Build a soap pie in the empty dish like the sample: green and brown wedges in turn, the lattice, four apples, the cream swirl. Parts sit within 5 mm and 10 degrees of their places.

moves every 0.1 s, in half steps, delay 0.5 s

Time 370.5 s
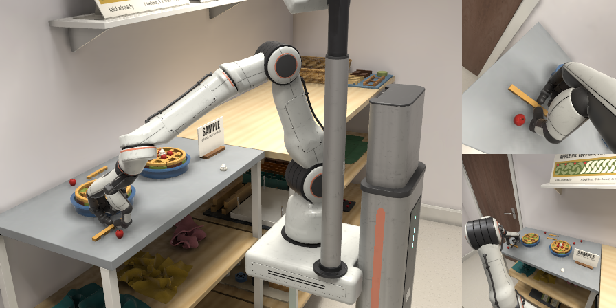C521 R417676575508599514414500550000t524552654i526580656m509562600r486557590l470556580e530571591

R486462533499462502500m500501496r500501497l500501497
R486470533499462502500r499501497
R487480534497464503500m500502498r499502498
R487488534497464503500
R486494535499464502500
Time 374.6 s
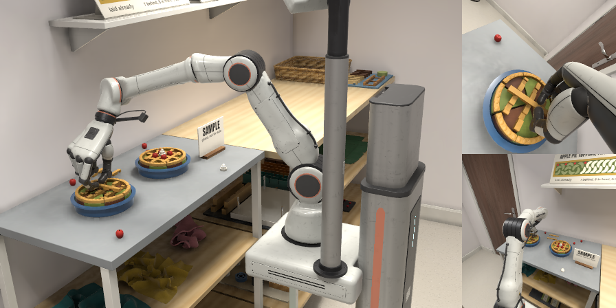C521 R397665616493599508452504412000t524552654i526580656m509564589r486560580l469559572e509581614

R505498504
R505496504
hold
hold
hold
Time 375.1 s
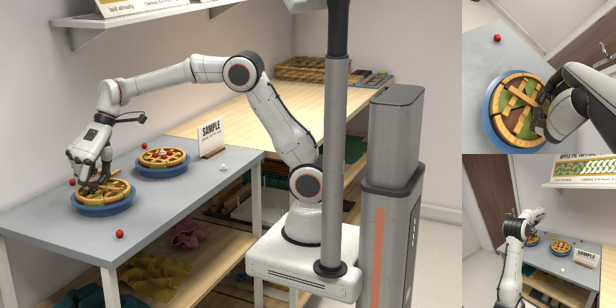C521 R396666615494599508453504412000t524552654i526580657m509564589r486560580l469559572e509581614

R504498501498502496500
R504500501495506493500
R504500501494504492500
R506500499495502493500
R504500498497500495500
R504500498498500496500
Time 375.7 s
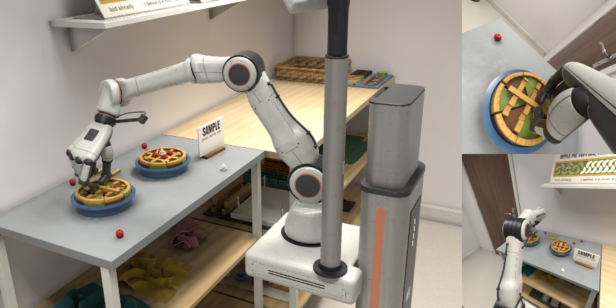C521 R396666616493599508452504412000t524552654i526580657m509564589r486560580l469559572e509581614

hold
R502498501502500501500
R500498503502500504500
R500500503503500505500
R500502503503500505500
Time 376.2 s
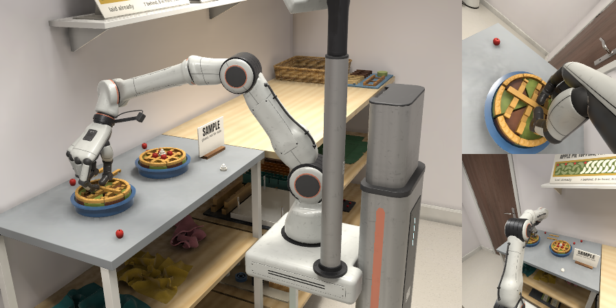C521 R397666615500600504450504413000t524552654i526579657m509564589r486560580l469559572e507583615

hold
R503498500
R506496499
R507496498500500503500
R508496496502500507500
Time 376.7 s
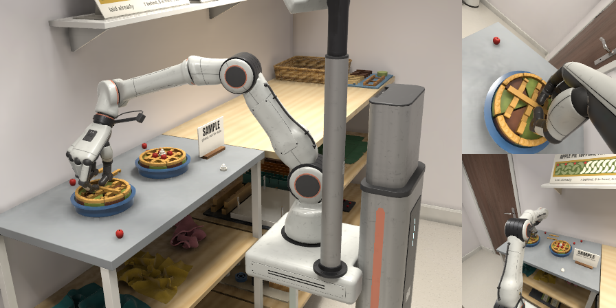C521 R397667616499600506450504413000t524552654i526579657m509564589r486560580l469559572e507582615

R507498498504500508500
R507500498505500507500
R503498500
hold
R499498502500502500500
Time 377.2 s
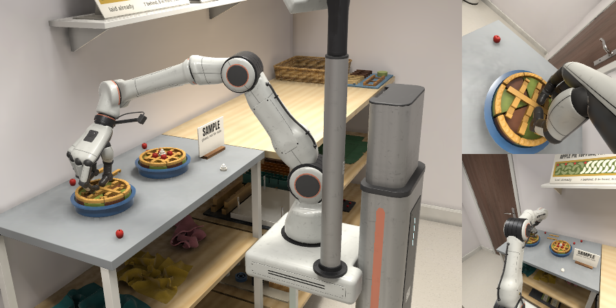C521 R397667615497600506450504413000t524552654i526579657m509564589r486560580l469559572e509581614

R497498503
R497498503498502499500
hold
R502498501
hold
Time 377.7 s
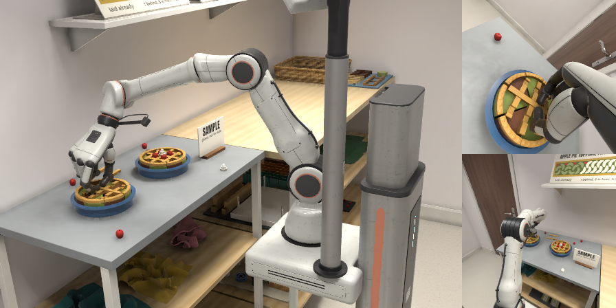C521 R398667615492599509450504413000t524552654i526579657m509564589r486560580l469559572e512579613

hold
hold
Rt501504499i501497499
Rt499500500i500499500
Rt500499500i500501500
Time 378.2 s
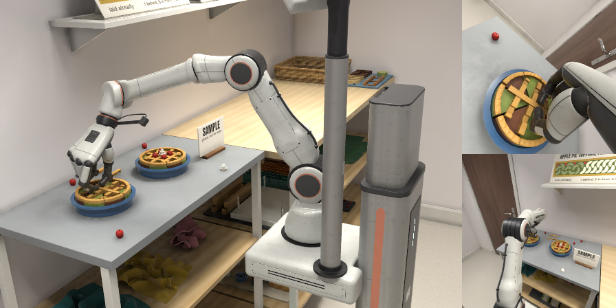C521 R397667615493599509449504414000t524552654i526579657m509564589r486560580l469559572e510580613

Rt500498500i500502500
Rt500497500i499503500
Rt500496500i499505500m500499503r500499502l500499502
Rt500498500m500499508r501496504l500499504
Rm500497510r500498508l500498504
Rm500499510r500499506l501498508
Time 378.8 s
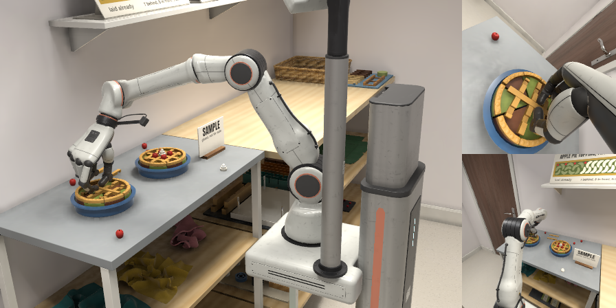C521 R397667615493599509449504414000t524551654i526580657m509564589r486560580l469559572e511580613

Rm500498505r500500504
Rm499500503r500500503l500501504
Rm499501503r500500503l500500502
Rm500501503r500500503
Rr500500503l501499501
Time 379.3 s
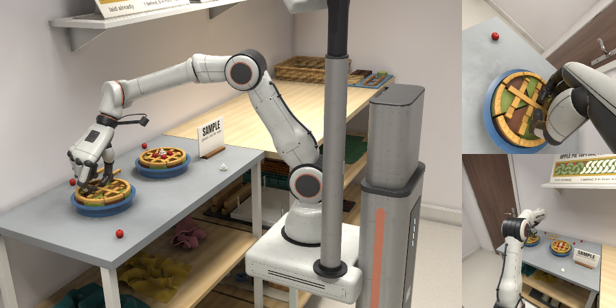C521 R397667615493599509449504414005t524548654i525586657m509561599r486557586l469557577e511580613

Rl501499501
R502490501r500500502
R502478501
R501466511
R499460526
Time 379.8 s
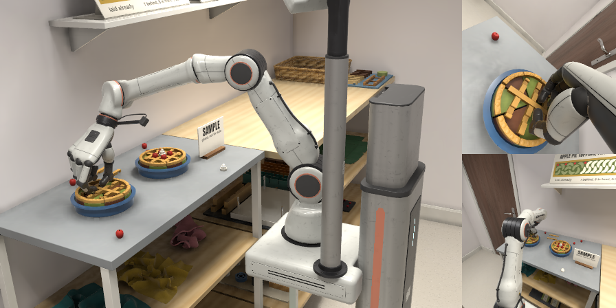C521 R397667615493599509449504414005t524548654i525586657m509561605r486557592l469556584e511580613

R494470547499498502500
R488488573499496504500
R487504591500494503500
R486510598500494503500
R486518598499494504500
R486526598499494504500
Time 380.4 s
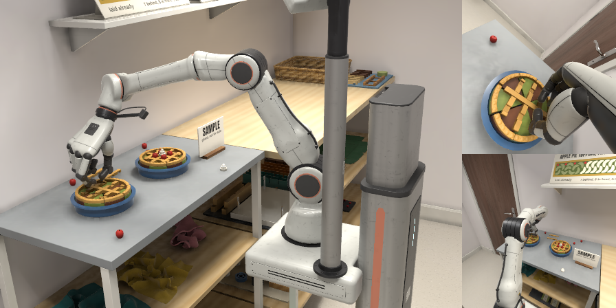C521 R396661618493599509449504414005t524548654i525586657m509561605r486557594l470555584e511580614

R486530595500494503500
R485530589500494503500
R489526579500494503500
R492522566
R493516552503498503500
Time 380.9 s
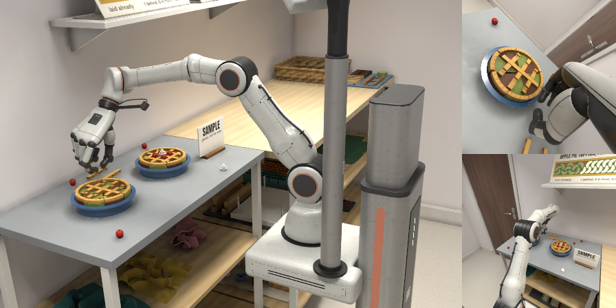C521 R392661641489599507453502412005t524548654i525586657m509561605r486557594l470555584e503588625

R496512536503498503500
R499506520
hold
hold
hold
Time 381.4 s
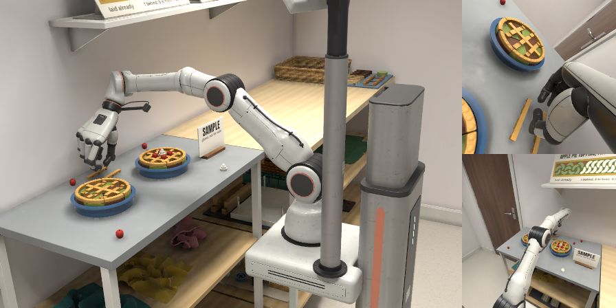C521 R388669664487599506458500409005t524548654i525586657m509561605r486557594l470555584e494603638

hold
hold
R501496498
hold
R501498498
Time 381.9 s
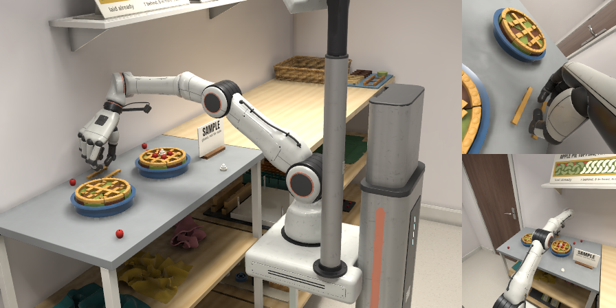C521 R388671669486599507459500409005t524548654i525586657m509561605r486557594l470555584e492607641

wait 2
R507508498t500497500i500502499
R513520497
R513528497499500502500t500498500
R508528499
R510518498500504500500
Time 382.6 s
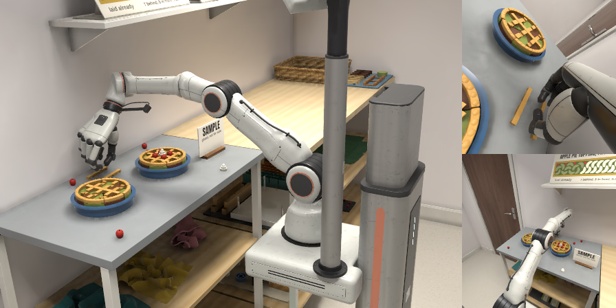C521 R387671669486599507459500409005t524548654i525586657m509561605r486557594l470555584e492607641

R514508493500508500500
R516500493500510500500
R515498494500510500500
R514498496500510500500
R511498496500510500500
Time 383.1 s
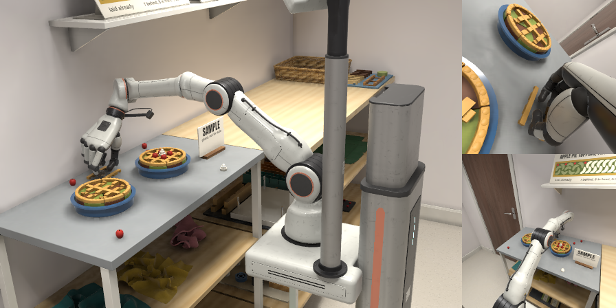C521 R389677669485599507459500409008t524545654i525588656m509562605r486557594l470555584e494605641

R510498498500510500500
R508496496
R505498497500504500500
hold
hold
